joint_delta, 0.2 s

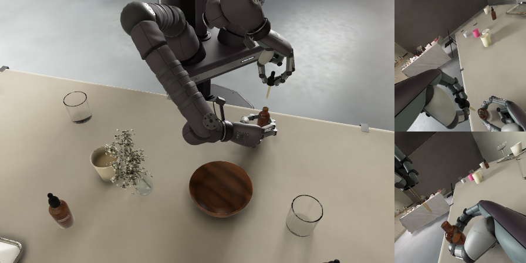R joints 35 44 26 87 45 58 -44, 582 -137 43, -35 87 -35, 92 38 1, 28, tips 16 18 139, 23 61 140, 8 61 141, -9 37 57, -23 36 52. L joints -68 59 -36 63 -21 86 102, 577 -133 203, 0 0 -100, -53 -85 0, 16, tips 15 -26 139, 24 -57 140, 6 -58 140, -9 -36 58, -23 -35 52. Torso joints 344. Camera 1112 -700 791, -59 35 -73, 51 86 -1

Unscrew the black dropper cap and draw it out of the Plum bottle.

R497495499499498501508485t503541486i497480492m498478490r500500500l500500500 L500500500500500500500485t501485497i498508497m500506498r500500500l500500500
